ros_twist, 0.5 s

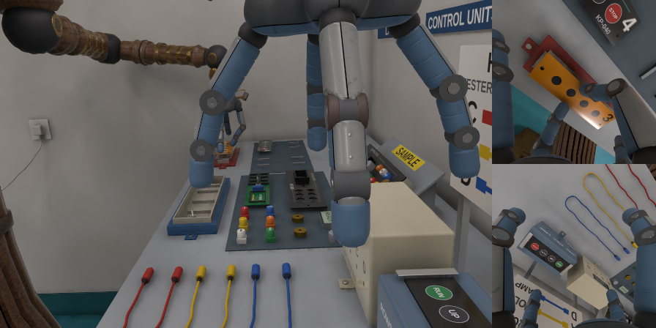R 712 -392 253, 0 0 -100, 0 100 0, 195, tips 0 -110 179, 109 0 179, 0 109 179, -109 0 179. L 471 601 53, 0 0 -100, 100 3 0, 31, tips 0 25 179, 134 0 167, 0 -26 179, -132 0 168. Base. Camera 676 -718 351, -10 96 -28, 99 8 -7

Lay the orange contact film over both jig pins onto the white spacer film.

right_twist: {linear: {x: 0.000, y: 0.000, z: 0.000}, angular: {x: 0.00, y: 0.00, z: 0.00}}
right_gripper: {position: 0.195}
right_thumb: {thumb_x: 0.000, thumb_y: 0.000, thumb_z: 0.000}
right_index: {index_x: 0.000, index_y: 0.000, index_z: 0.000}
right_middle: {middle_x: 0.000, middle_y: 0.000, middle_z: 0.000}
right_ring: {ring_x: 0.000, ring_y: 0.000, ring_z: 0.000}
left_twist: {linear: {x: 0.000, y: 0.001, z: -0.019}, angular: {x: 0.00, y: 0.00, z: 0.00}}
left_gripper: {position: 0.016}
left_thumb: {thumb_x: 0.000, thumb_y: 0.000, thumb_z: 0.000}
left_index: {index_x: 0.000, index_y: 0.000, index_z: 0.000}
left_middle: {middle_x: 0.000, middle_y: 0.000, middle_z: 0.000}
left_ring: {ring_x: 0.000, ring_y: 0.000, ring_z: 0.000}
cmd_vel: {linear: {x: 0.000, y: 0.000}, angular: {z: 0.000}}
